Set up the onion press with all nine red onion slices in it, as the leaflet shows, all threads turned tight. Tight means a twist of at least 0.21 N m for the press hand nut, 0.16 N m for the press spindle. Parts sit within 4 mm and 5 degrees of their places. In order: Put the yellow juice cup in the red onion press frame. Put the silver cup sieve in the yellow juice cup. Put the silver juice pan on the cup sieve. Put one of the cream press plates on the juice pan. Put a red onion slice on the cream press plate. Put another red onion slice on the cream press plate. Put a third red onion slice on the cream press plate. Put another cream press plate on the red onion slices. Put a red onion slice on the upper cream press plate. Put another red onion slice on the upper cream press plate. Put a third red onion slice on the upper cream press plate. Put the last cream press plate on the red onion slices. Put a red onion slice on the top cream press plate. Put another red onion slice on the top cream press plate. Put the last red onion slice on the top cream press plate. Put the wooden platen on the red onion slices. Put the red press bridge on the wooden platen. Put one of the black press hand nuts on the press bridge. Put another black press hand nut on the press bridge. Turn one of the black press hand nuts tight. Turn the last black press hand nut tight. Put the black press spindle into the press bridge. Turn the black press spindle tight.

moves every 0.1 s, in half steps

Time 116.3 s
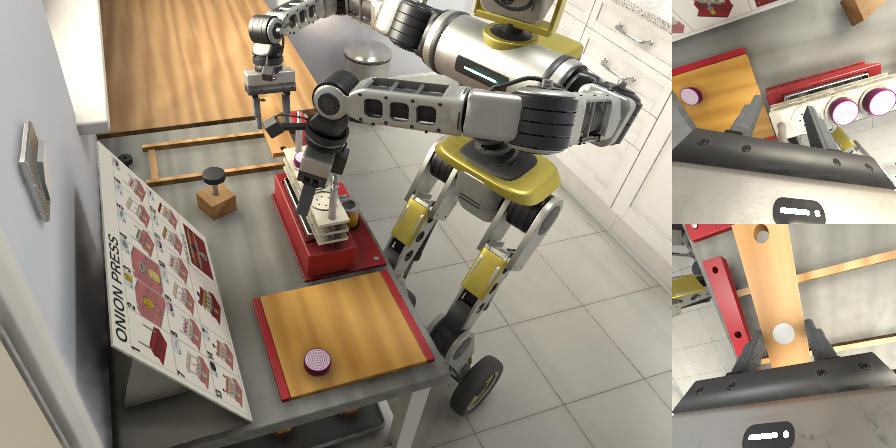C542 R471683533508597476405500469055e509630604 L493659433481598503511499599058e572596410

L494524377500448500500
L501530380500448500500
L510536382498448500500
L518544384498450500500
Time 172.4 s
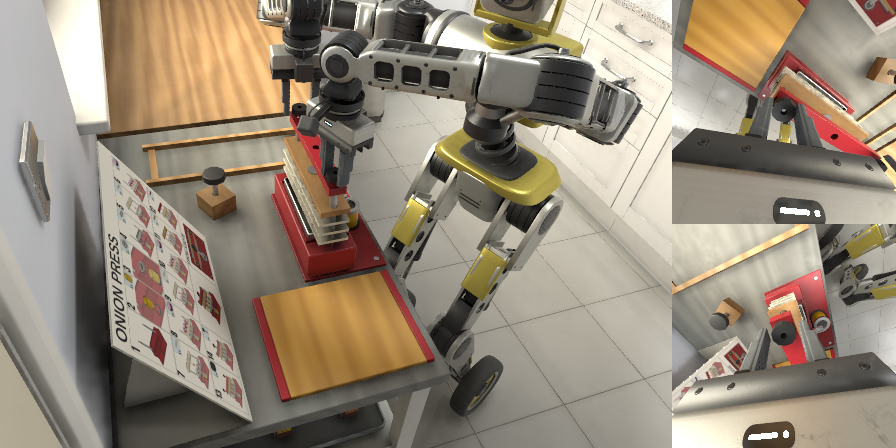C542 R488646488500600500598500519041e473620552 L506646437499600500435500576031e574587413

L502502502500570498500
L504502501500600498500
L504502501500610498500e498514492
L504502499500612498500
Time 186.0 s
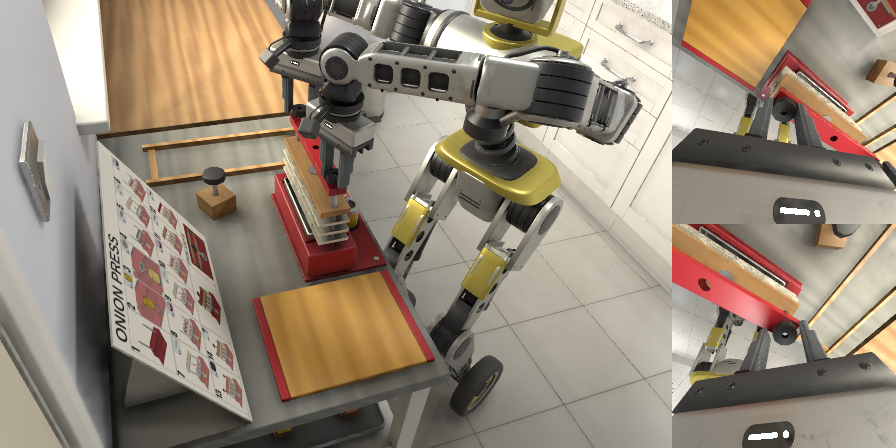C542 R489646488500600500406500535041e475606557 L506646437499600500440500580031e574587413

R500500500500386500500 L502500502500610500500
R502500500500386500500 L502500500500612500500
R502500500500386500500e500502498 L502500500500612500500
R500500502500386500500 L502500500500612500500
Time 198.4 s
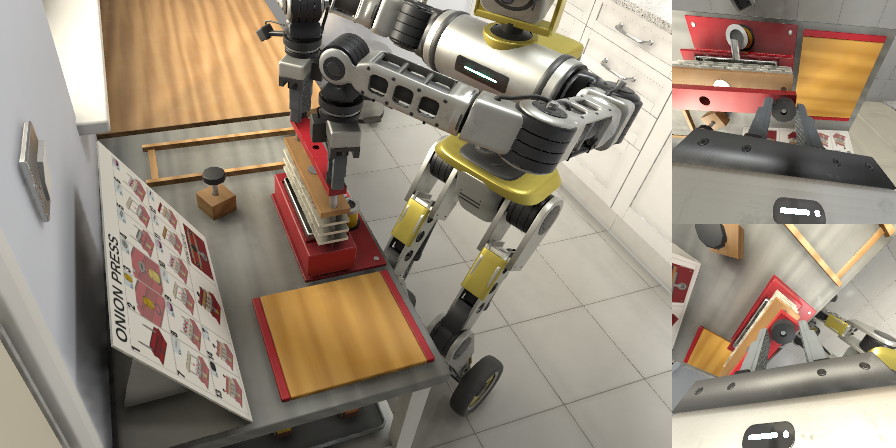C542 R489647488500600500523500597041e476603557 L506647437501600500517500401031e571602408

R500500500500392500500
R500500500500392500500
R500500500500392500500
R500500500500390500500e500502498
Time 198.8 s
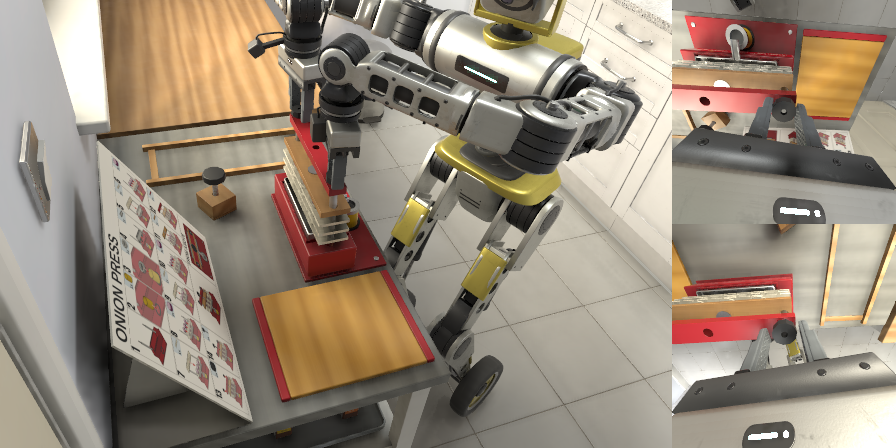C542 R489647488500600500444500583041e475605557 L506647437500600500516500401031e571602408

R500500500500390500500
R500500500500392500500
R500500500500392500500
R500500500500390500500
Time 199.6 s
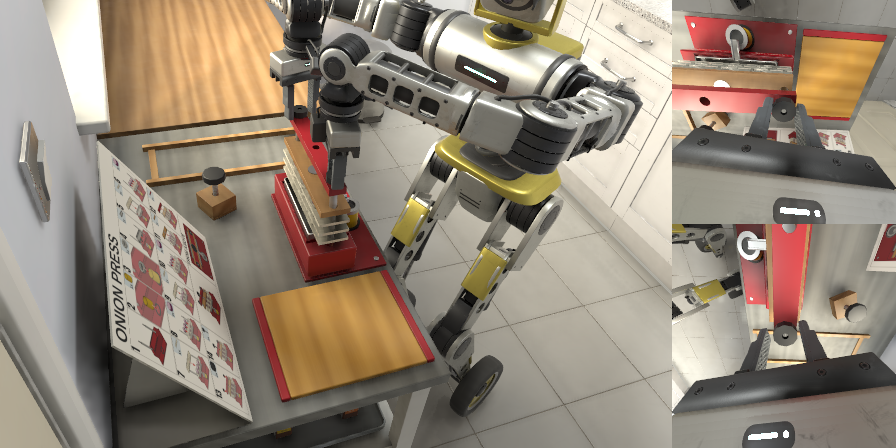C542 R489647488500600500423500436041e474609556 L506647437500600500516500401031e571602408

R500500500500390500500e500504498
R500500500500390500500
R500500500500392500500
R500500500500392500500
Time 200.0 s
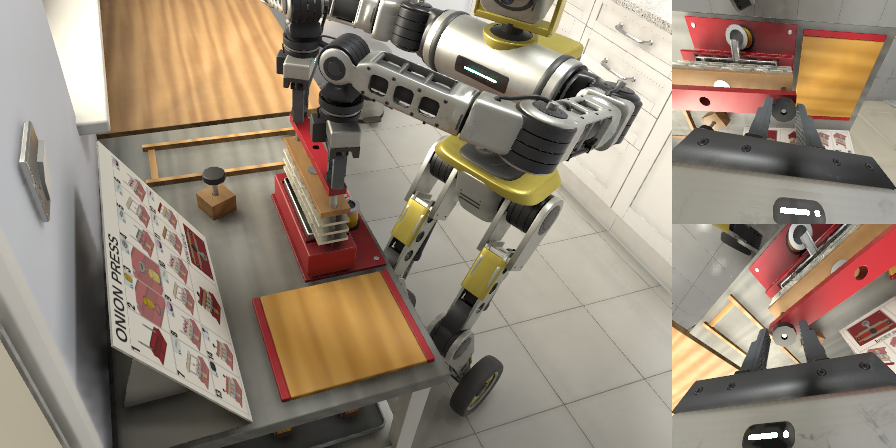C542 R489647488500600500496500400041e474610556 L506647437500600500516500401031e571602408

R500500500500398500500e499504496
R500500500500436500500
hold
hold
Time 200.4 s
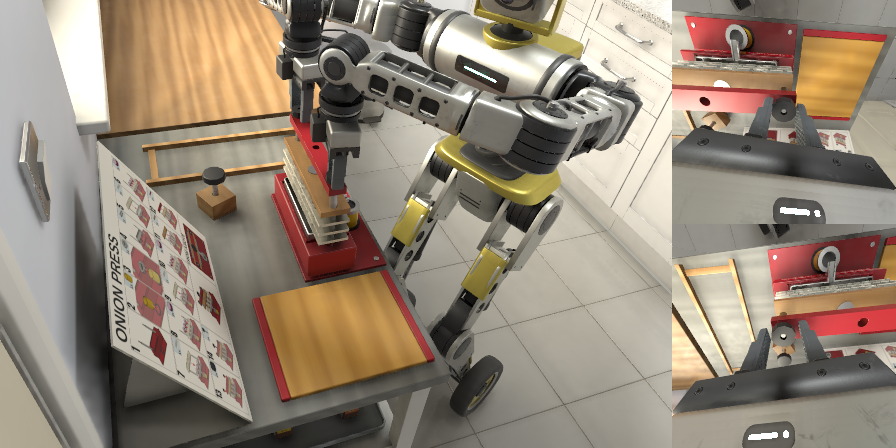C542 R489647488500600500544500410041e474611556 L506647437500600500516500401031e571602408

hold
L500500500500502500517
hold
hold
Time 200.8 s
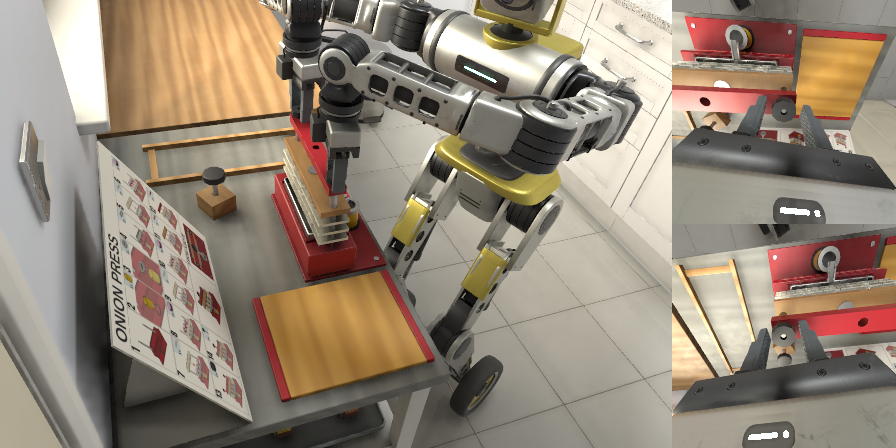C542 R489647488500600500543500410041e474611556 L506647437500600500515500401048e571602408

hold
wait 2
R500500500500548500484 L500472500
R500500500500598500500 L503444493500498500500
R502500498500614500500e502488500 L517446460500492500500
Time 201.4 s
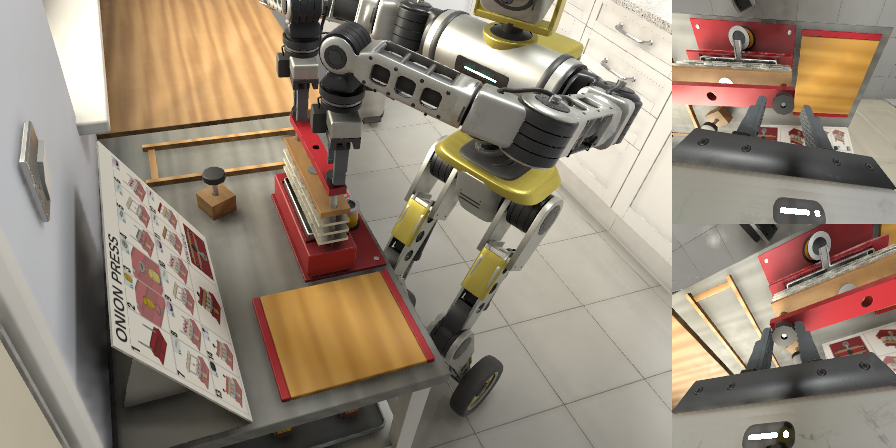C542 R489647488500600500508500400031e474611556 L506640436500600500516500401048e572599409

R500500498500614500500 L532466424500486500500
R500500500500614500493 L540484403500482500500
R500500500500616500504 L541496398500480500500
R502500500500616500500e502488502 L544502400500480500500
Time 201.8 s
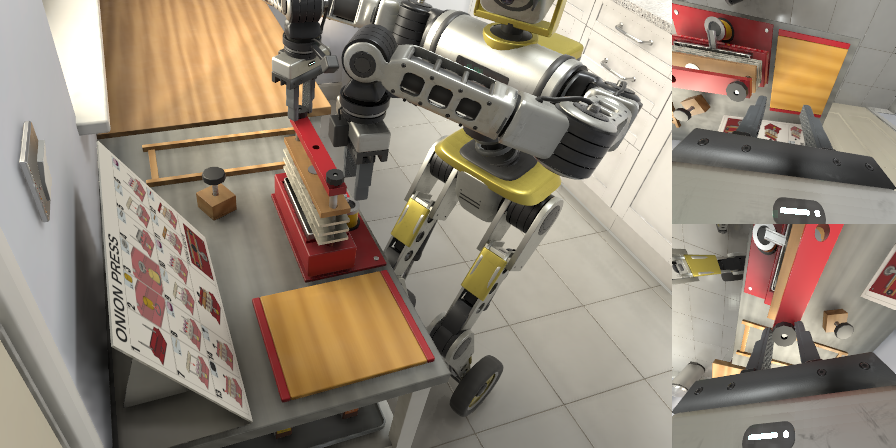C542 R489647487500600500429500430031e474609556 L514636417500600500528500404048e582598400

R502500502500616500500 L541502405500482500500
R502500502500616500500 L530502425500486500500
R502500502500614500500 L521502451500490498500
R502500502500614500500e503488504 L512502477
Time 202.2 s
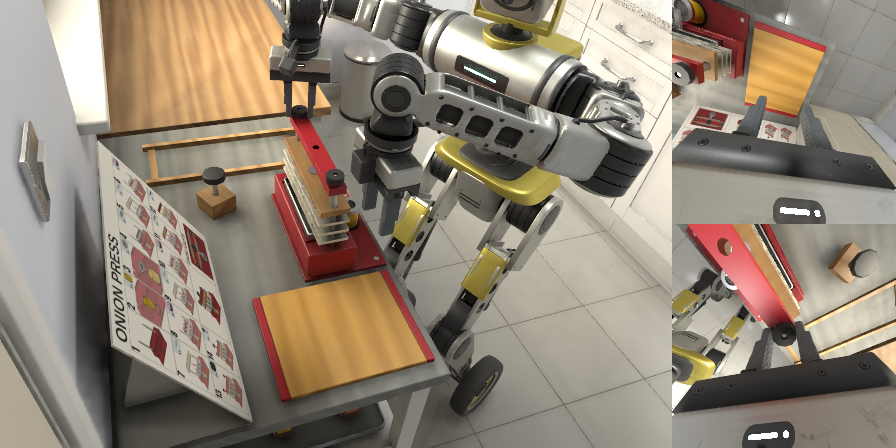C542 R488647487500600500401500511031e475607556 L521636400500600501539500408048e591600395

R504500501500616500500 L505500493
R504500501500616500500
R504500501500614500500
R506500501500614500500
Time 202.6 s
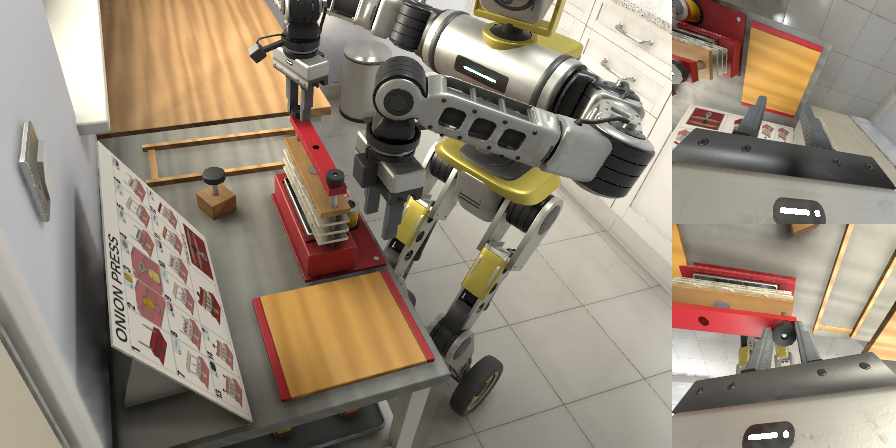C542 R488647487500600500445500583031e475605557 L521636399501600500539500408048e591600395

R506500501500616500500e504484501
R506500501500616498500
R502500500500610500490
R500500500500570500504
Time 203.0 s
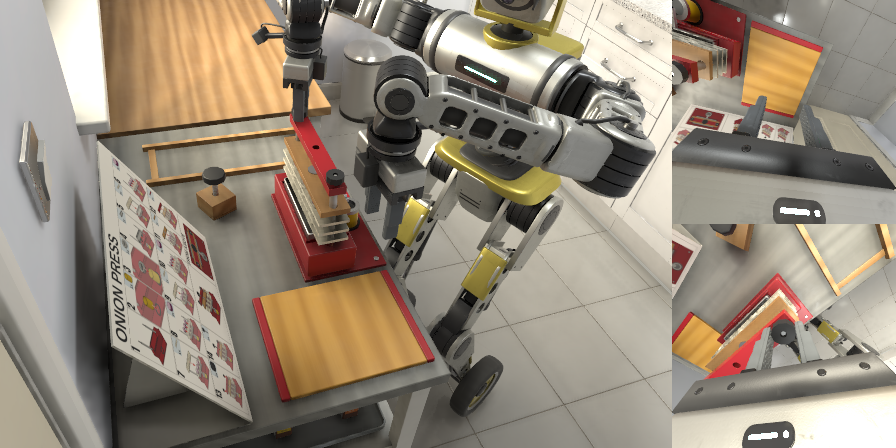C542 R489647488500600500526500597031e476603558 L522636399501600500539500408048e591600395

hold
hold
R500500500500504500500
hold
hold
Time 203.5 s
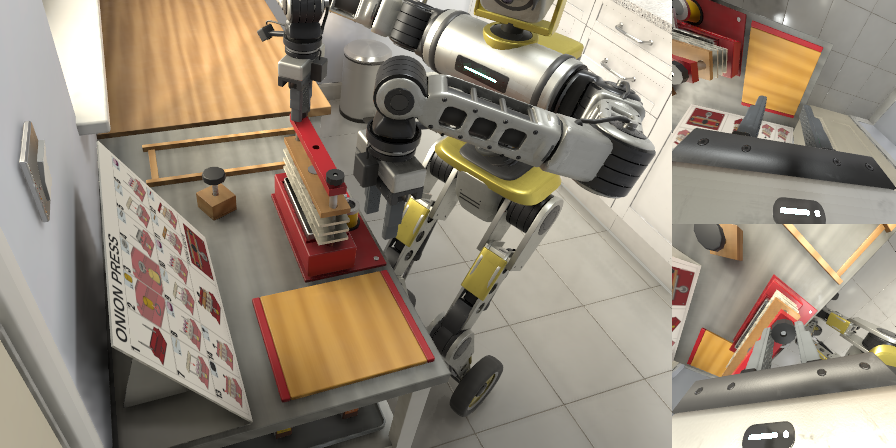C542 R489647487500600500536500593030e476603558 L522636399501600500539500408048e591600395

R498500500500538500500
R498500500500566500500
R500500500500548500500
R500500502500520500500
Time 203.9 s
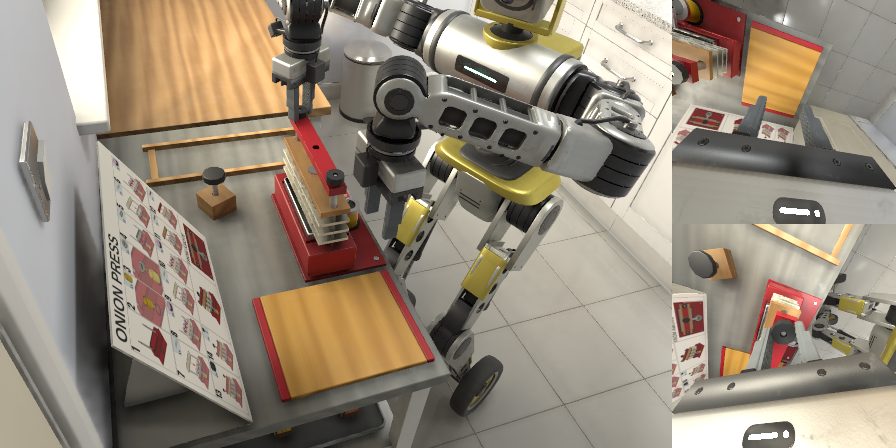C542 R489647487500600500563500578031e476603558 L522636399501600500539500408048e591600395

hold
hold
hold
R500500502500500500518
hold
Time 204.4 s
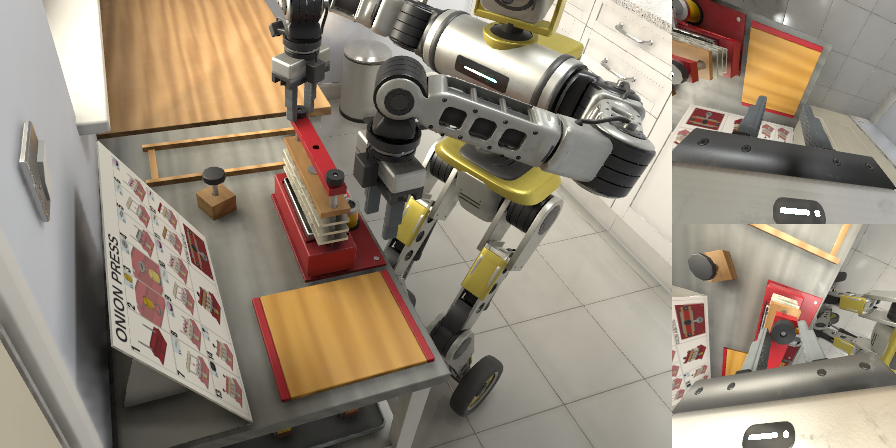C542 R489647488500600500564500577048e476603558 L522636399501600500539500408048e591600395

hold
hold
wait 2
R500468500500500500516
R496442499500494500500
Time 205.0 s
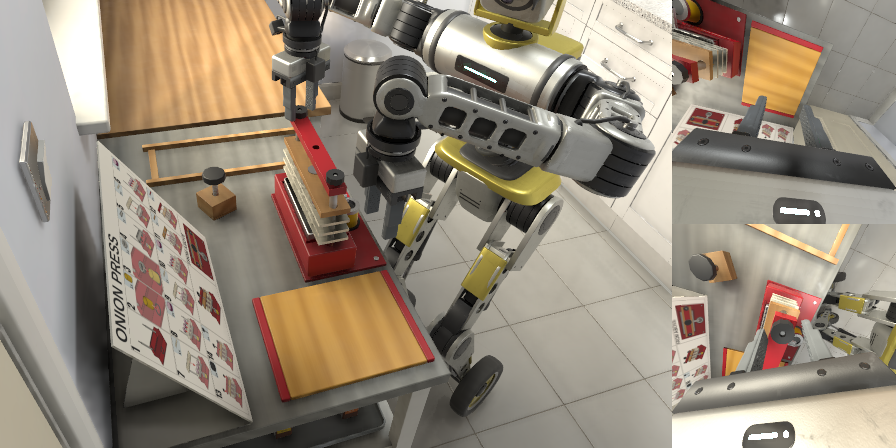C542 R489644488500600500564500577050e476602558 L521636399501600500539500408048e591600395

R478454494500470500500e503484493
R457484488500446500500e500494490
R444514486500430500500
R438534486500422500500
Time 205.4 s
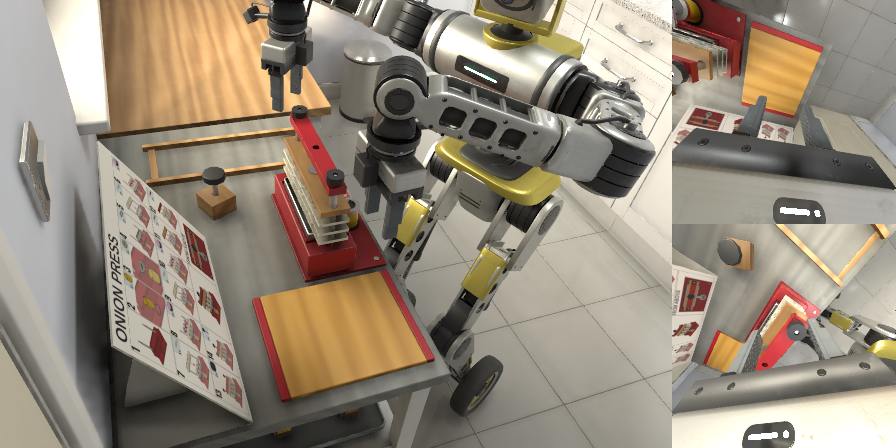C542 R481639486500600500533500595064e476601556 L522636399501600500539500408048e591600395

R436544484500420500500
R436548484500418502500
R436548486500418502500
R436548486500418500500
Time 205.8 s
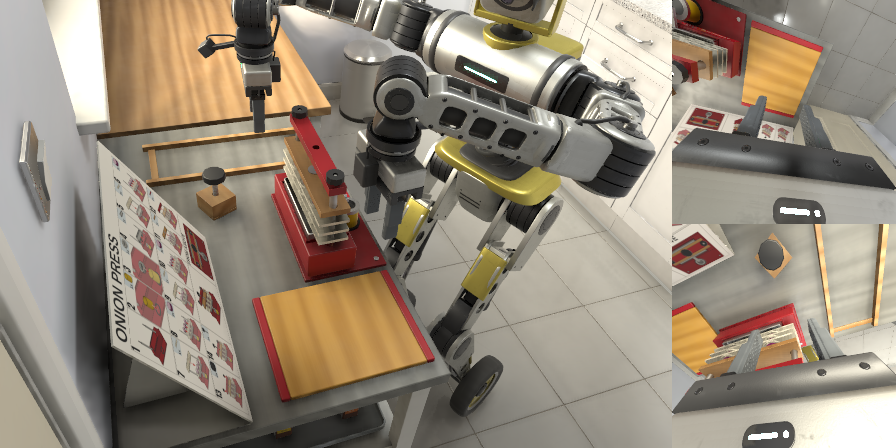C542 R466650482500600500472500596064e474607553 L522636399501600500539500408048e591600395

R436550484498418500500
R438550484498420502500e496512480
R440546485500422502500e495514474
R444540486500426500500e495518473 L500500500
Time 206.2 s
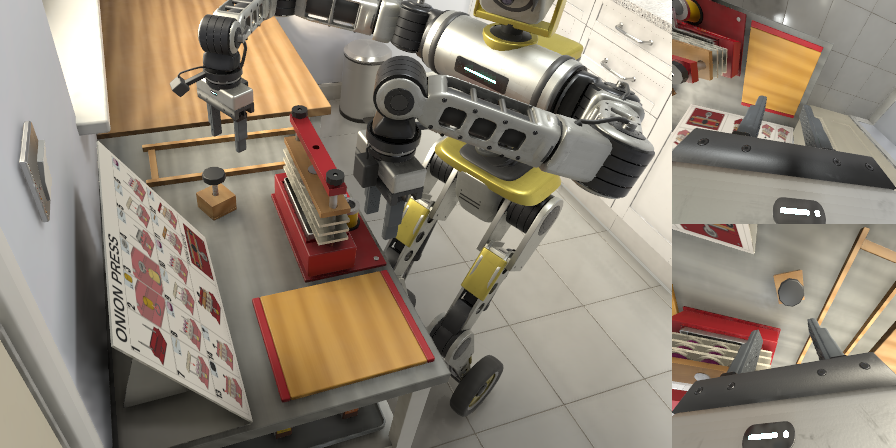C542 R454659479500600500427500568064e473611548 L522636399501600500539500408048e591600395

R457534490498444500500e496514478
R470522494498462502500e500506490
R487510496500480502500e501502496
R496502499500494500500
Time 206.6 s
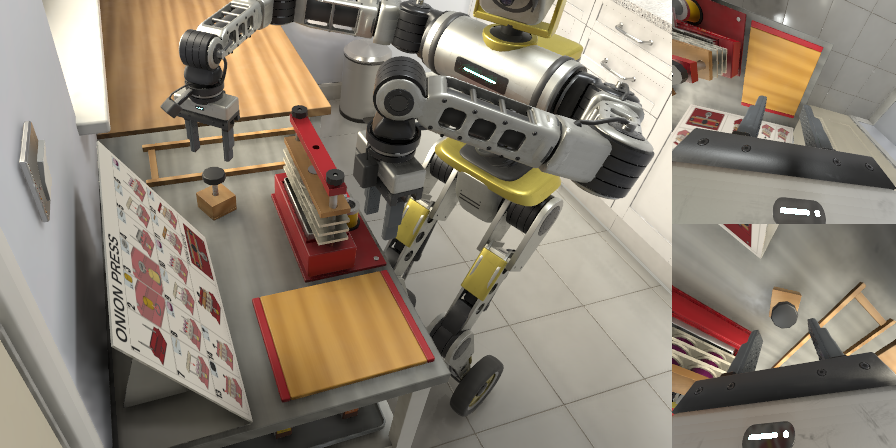C542 R445666477500600500406500535064e472613544 L522637399501600500539500408048e591600395

hold
hold
R502500500
hold
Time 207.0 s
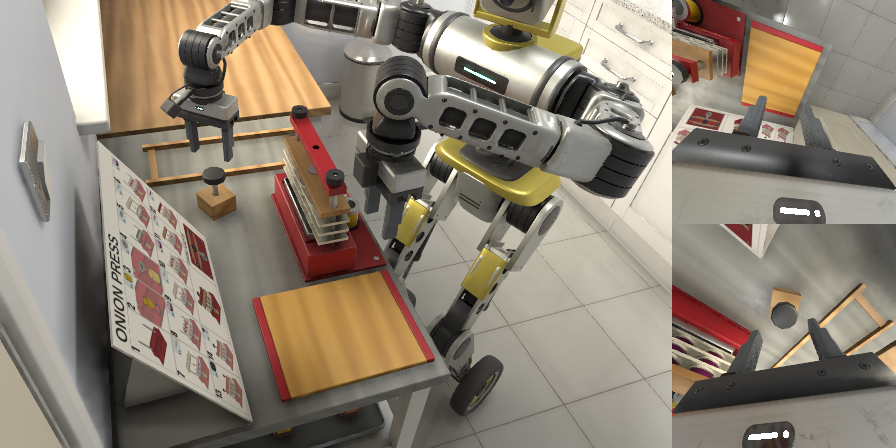C542 R445666477500600500406500535064e472613544 L522636399501600500539500408048e591600395

hold
hold
R500520500
R500544500
R502556500
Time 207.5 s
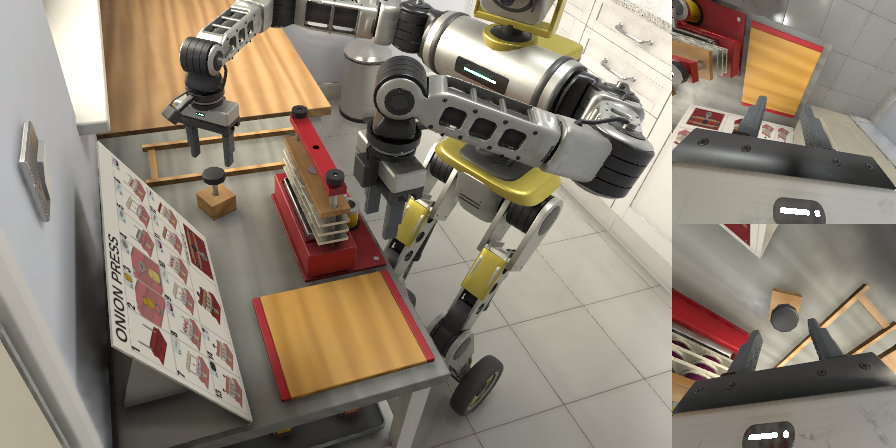C542 R445671477500600500406500535064e472615544 L522636399501600500539500408048e591600395

R502554500
R500544500
R500534500
R500518500
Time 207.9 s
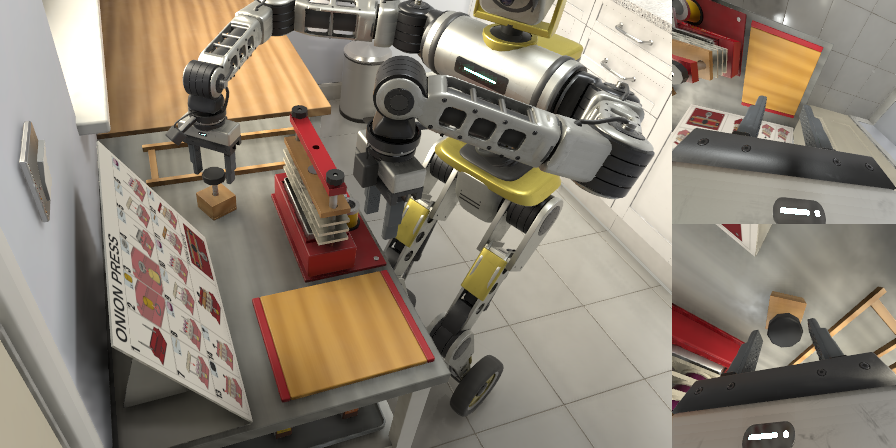C542 R446681477500600500406500535064e472619544 L522636399501600500539500408048e591600395

hold
hold
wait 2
R500500500500502500478
hold
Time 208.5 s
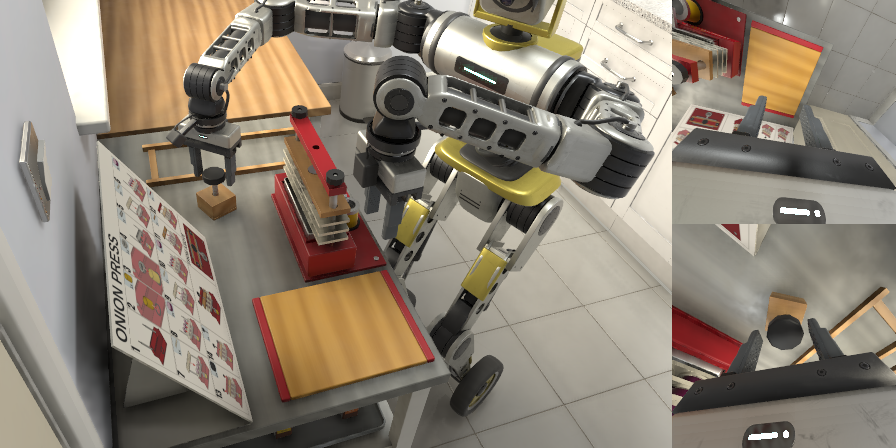C542 R446681477500600500406500535064e472619544 L522636399501600500539500408048e591600395

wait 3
R500500500500500500495
hold
hold
R500470500
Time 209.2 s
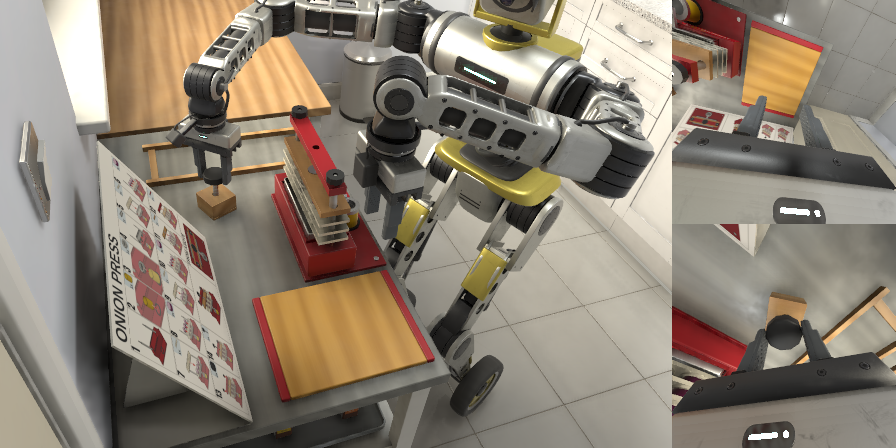C542 R446681477500600500407500536046e472619544 L522636399501600500539500408048e591600395

R502438500500498500500
R509418496500488500500
R521414494500472500500
R540420488500448500500
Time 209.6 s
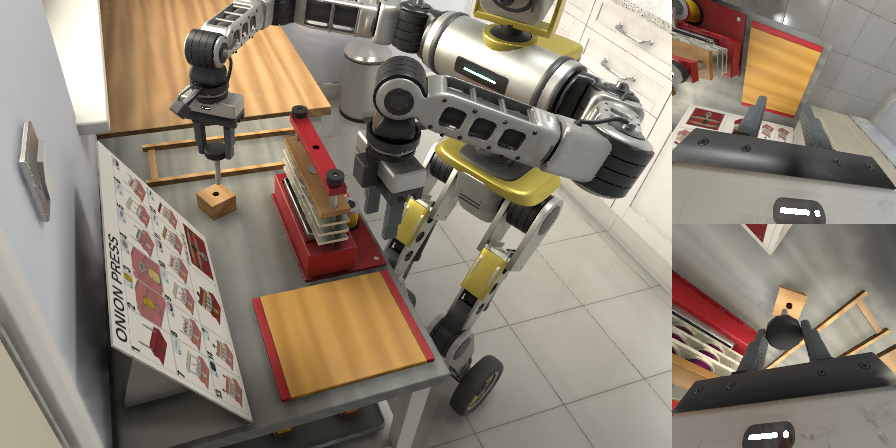C542 R448665477500600500403500526046e472613544 L521636399501600500539500408048e591600395

R558428483500430500500
R563434480500422500500e503472493
R564440482500418500500e504468487
R564442482500418500500
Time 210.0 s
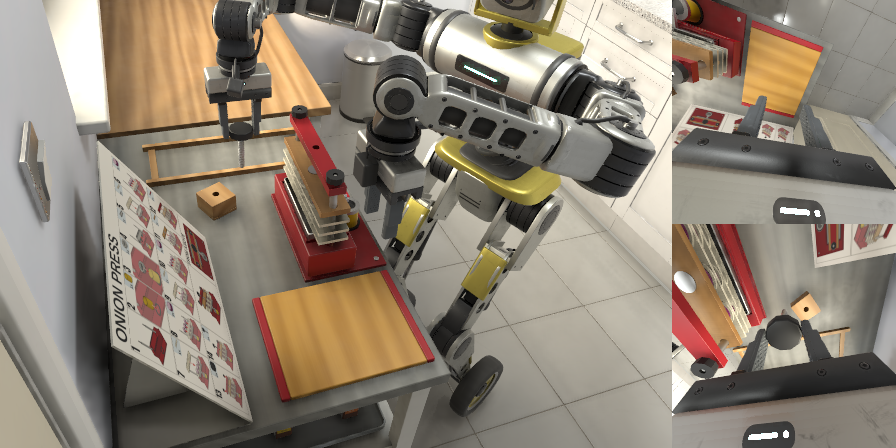C542 R463649472499600500408499461046e473607543 L522636399501600500539500408048e591600395

R566442481500418500500
R565440479500418500500
R564442482502420500500
R564442482502420500500e513456473
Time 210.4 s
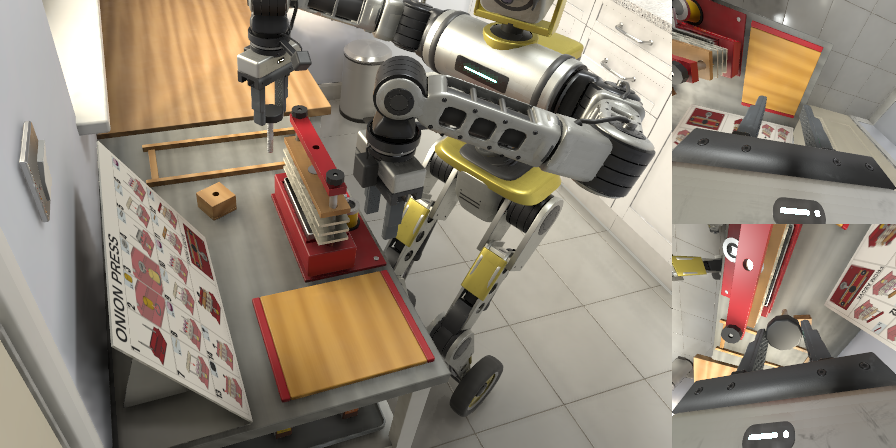C542 R477635468499600500449500414046e474602538 L521636399501600500539500408048e591600395

R564442482500418498500e518444478
R566444481500418498500e520450478
R564450482500420500500e522452475
R560462482500424500500e518464478
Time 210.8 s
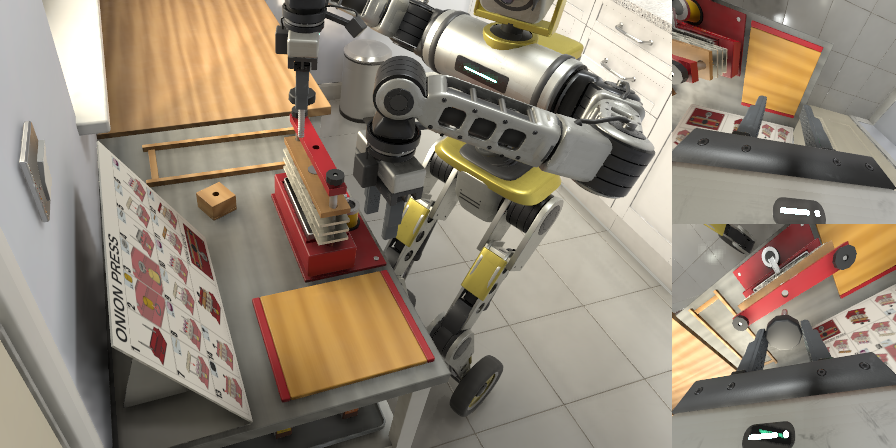C542 R492624464500600500508500400046e479590533 L521636399501600500539500408048e591600395

R552482484500434500500e512484475
R531514490500460500500e499506486
R509536496e492516500
R500528500
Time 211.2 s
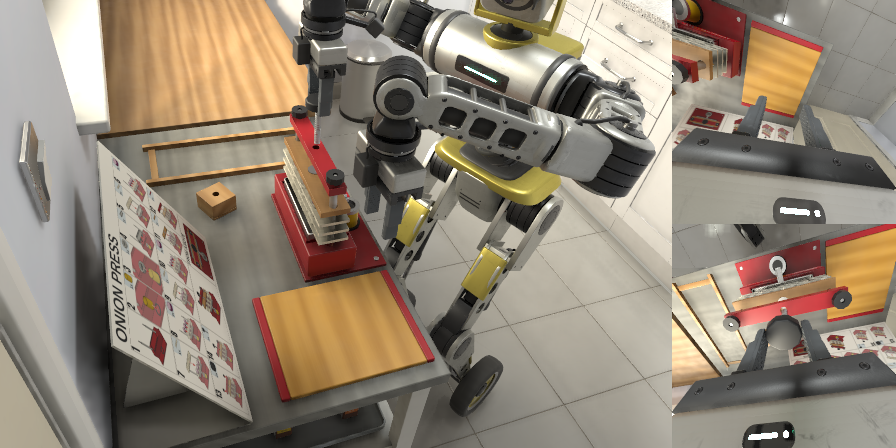C542 R497627462500600500533500406046e479590530 L521636399501600500539500408048e591600395

R500510500500500498500
hold
hold
hold
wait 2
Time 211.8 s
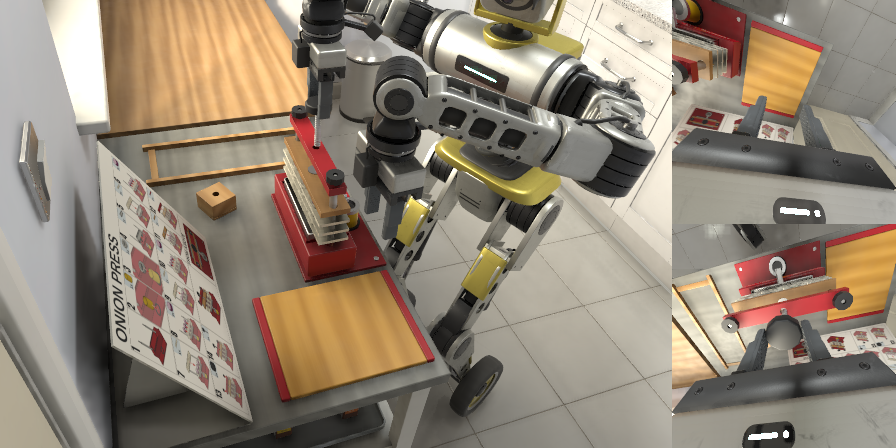C542 R497628462500600500533500406046e479590530 L522636399501600500539500408048e591600395

R498510500500502502500
R498518502
R498514502
hold
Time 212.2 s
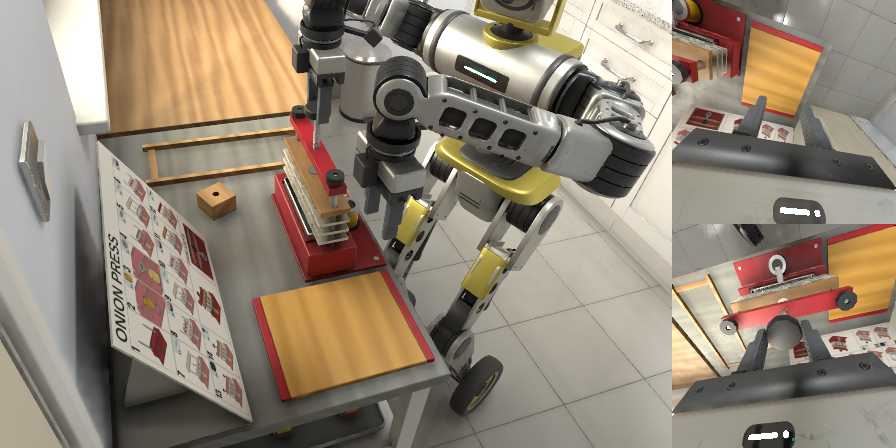C542 R497630462499600500532500405046e478591530 L522636399501600500539500408048e591600395

hold
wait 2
R500502500500548500500
R500504500500598500500
R500504502500614498500e509480506
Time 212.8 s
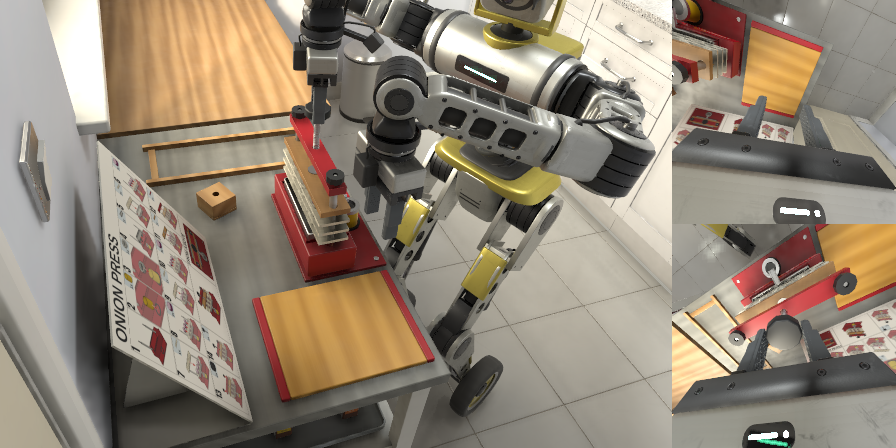C542 R497630462499600500496500400046e479590530 L522636399501600500539500408048e591600395

R500504502500616498500
R500504502500616500500
R500504502500616500500e509478506
R500504502500616500500
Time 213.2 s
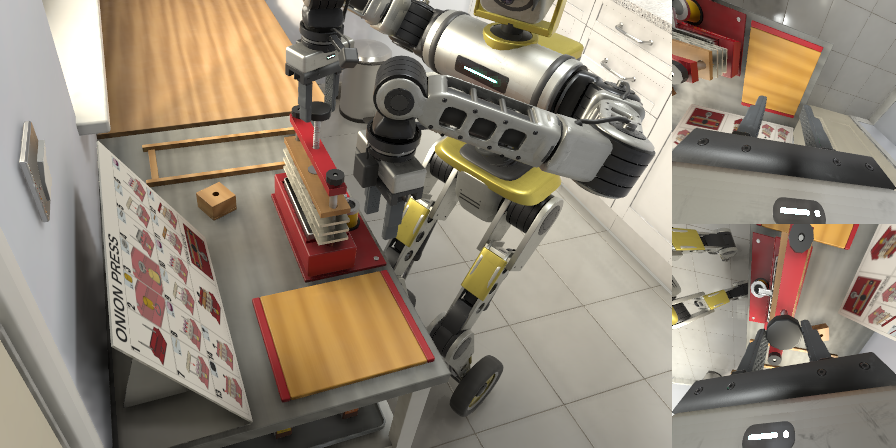C542 R497630462500600500428500431046e481585532 L522636399501600500539500408048e591600395

R500504502502616500500
R500504502502616500500e515476503
R500504502500616500500
R500504502500616500500
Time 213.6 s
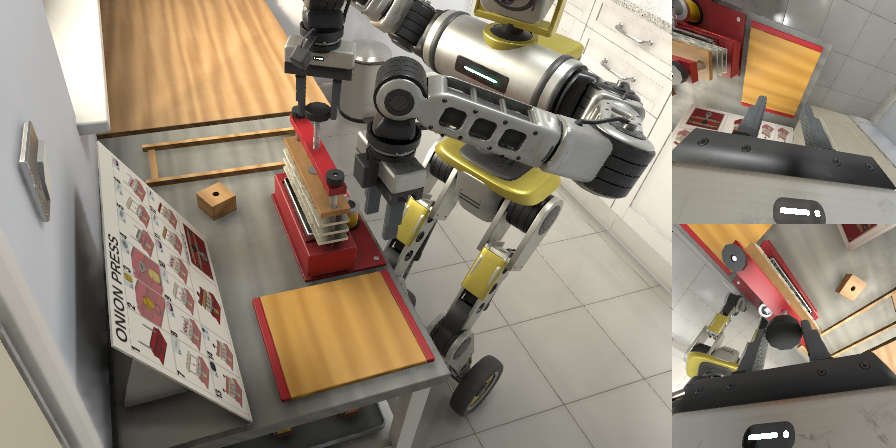C542 R497631462500600500403500524046e484580533 L522637399501600500539500408048e591600395

R500504500500616498500e517474503
R502504500500614498500
R502504500500614498500
R502504500500616498500
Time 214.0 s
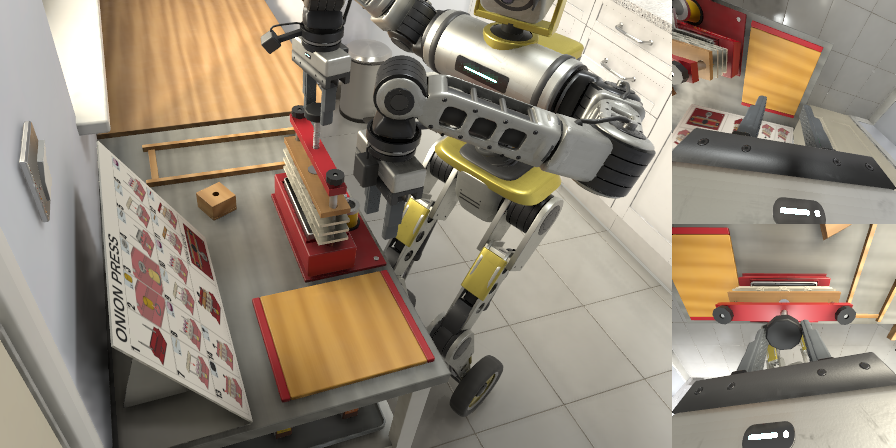C542 R497631462500600500456500590046e488575534 L522636399501600500539500408048e591600395

R502504500500616500500e523470502
R500504500500616500500
R500504500500616500500
R500504500500616500500e516486501
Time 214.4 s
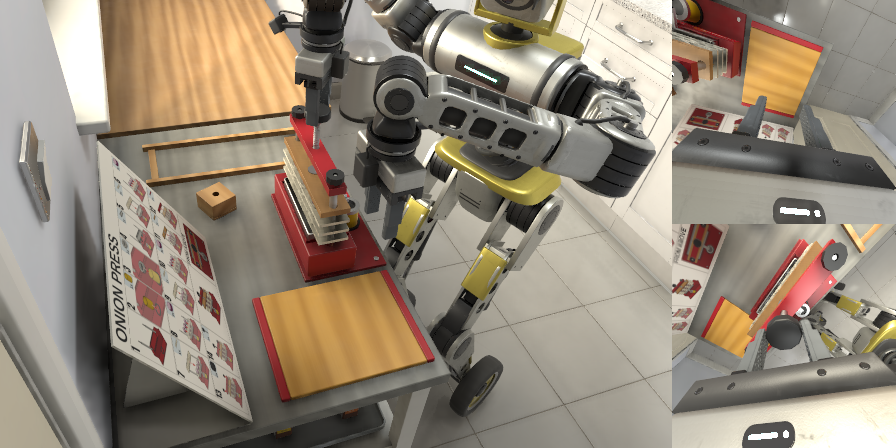C542 R497631462500600500532500595046e493569534 L522636399501600500539500408048e591600395

R500504500500606500500
R500504500500566500500
hold
hold
